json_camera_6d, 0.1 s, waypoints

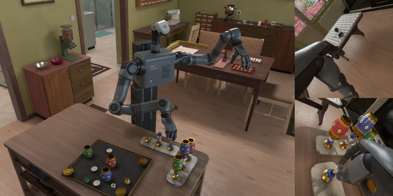R 147 248 1428, -1 87 49, 32 46 -83, 8, tips 17 28 124, 25 60 125, 6 45 64, -14 43 56. L 642 -235 1625, -2 87 49, -49 -43 76, 96, tips 17 13 122, 29 -106 123, 6 -107 125, -18 -107 121. Camera 1020, 2 -87 -49
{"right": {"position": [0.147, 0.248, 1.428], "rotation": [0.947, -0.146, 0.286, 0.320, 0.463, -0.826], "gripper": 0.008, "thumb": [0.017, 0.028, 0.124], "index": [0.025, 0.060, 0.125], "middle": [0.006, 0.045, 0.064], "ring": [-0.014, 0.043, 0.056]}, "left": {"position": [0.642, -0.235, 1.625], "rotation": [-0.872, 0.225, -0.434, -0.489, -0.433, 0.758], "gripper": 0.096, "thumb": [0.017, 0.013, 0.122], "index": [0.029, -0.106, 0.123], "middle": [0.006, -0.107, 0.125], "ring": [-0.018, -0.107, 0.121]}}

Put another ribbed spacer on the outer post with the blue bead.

{"right": {"position": [0.147, 0.256, 1.431], "rotation": [0.949, -0.148, 0.279, 0.316, 0.462, -0.828], "gripper": 0.000, "thumb": [0.021, 0.043, 0.120], "index": [0.024, 0.046, 0.120], "middle": [0.006, 0.045, 0.064], "ring": [-0.013, 0.043, 0.056]}, "left": {"position": [0.642, -0.234, 1.625], "rotation": [-0.871, 0.226, -0.437, -0.491, -0.432, 0.756], "gripper": 0.096, "thumb": [0.017, 0.013, 0.122], "index": [0.029, -0.106, 0.123], "middle": [0.006, -0.107, 0.125], "ring": [-0.018, -0.107, 0.121]}}
